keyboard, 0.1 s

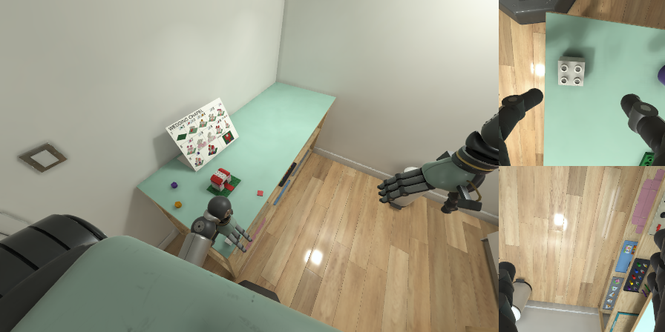R 447 400 226, 0 100 0, -94 0 34, 126, tips 0 -75 145, 23 74 147, 0 74 147, -23 74 147. L -98 730 253, 0 100 0, -86 0 51, 75, tips 0 48 145, 23 -102 129, 0 -45 146, -23 -103 129. Base. Head 20 49. Camera 800, 0 75 66, 100 0 0

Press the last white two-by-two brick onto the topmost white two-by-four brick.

L> d2 f6 s4 x1
